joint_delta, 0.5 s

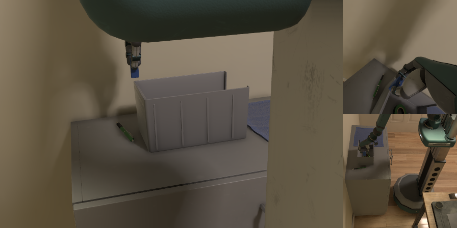R joints -7 54 107 -18 12, 621 91 189, 1 13 -99, 100 -4 0, 22, tips 16 28 124, 21 66 125, 4 64 125. Torso joints 863. Camera -214 204 382, 91 -21 -36, -24 -97 -5

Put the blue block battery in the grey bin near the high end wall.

R557513519468498485t501509498i500495499m500496499
